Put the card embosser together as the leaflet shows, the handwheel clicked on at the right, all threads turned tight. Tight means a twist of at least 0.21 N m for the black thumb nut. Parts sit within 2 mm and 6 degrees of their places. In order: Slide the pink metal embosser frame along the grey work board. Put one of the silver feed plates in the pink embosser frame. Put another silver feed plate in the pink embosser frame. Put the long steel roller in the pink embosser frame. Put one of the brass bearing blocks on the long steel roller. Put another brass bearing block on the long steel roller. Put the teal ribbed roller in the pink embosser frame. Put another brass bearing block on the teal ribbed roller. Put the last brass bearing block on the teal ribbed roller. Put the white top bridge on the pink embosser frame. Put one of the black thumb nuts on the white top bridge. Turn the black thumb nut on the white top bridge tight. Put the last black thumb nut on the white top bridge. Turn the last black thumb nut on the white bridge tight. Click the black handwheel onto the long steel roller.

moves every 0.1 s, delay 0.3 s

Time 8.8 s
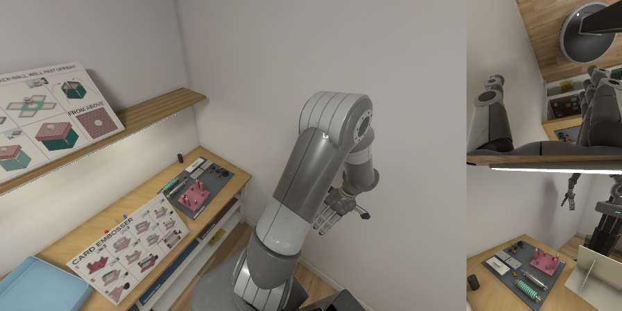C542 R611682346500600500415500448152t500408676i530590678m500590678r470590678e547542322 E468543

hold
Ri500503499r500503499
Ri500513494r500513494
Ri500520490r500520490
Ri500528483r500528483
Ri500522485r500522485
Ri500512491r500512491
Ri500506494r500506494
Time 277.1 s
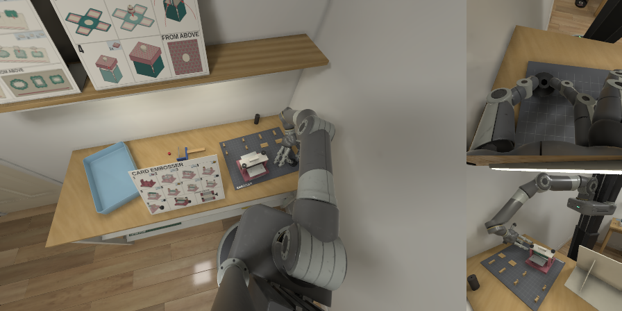C561 R595733375525573436407499463020t500477676i530621660m500521678r470619662e572620343 E520561

R500496500i500493505r500498501
R499492500i500494504e505492498
R497488503503504501500i500497502m500481492r500501499
R493486507506509503500i500496502
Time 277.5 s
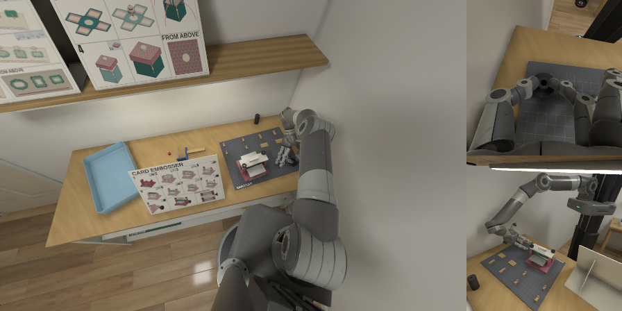C561 R595733375525573437407499463017t500478675i530614666m500519677r470608670e572620342 E520561

R487486514512517505500i500496502
R482489518517523506500
R478490521521527506500i500495503r500504497
R475491523523530505500i500494503
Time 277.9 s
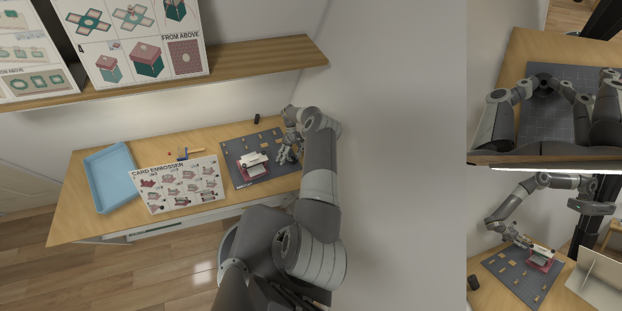C561 R593729377520576439405499469017t500477675i530608670m500518678r470604673e575615341 E520561

R473491523524530502500
R473492522523529500500
R474493519521527498500i500497501
R477495516519523497500
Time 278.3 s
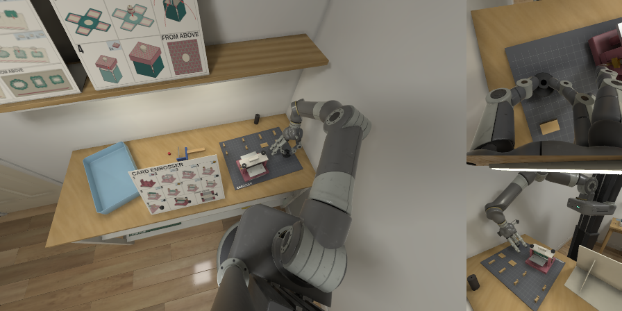C561 R581724388492594466401496513017t500477675i530601674m500518678r470602674e591597332 E520561

R478497514517521496500i500497501
R479499511515519495500e469470504
R481501507512516494500e457473509
R482501506510514494500e451478510
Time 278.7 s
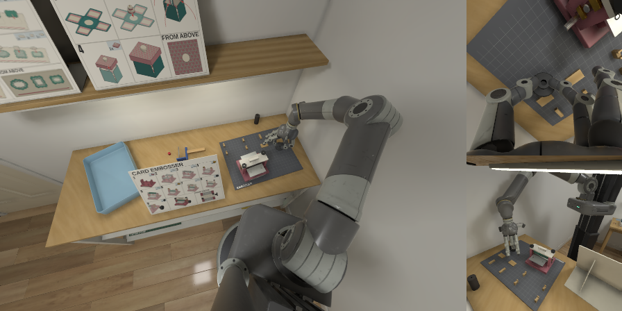C561 R572722396489599496410492544017t500477675i530597675m500518678r470602674e593586328 E520561

R483501506510514494500e445482510
R484501505509513494500e441487510
R484502503508512494500e438492509
R485503503507511493500e434497506
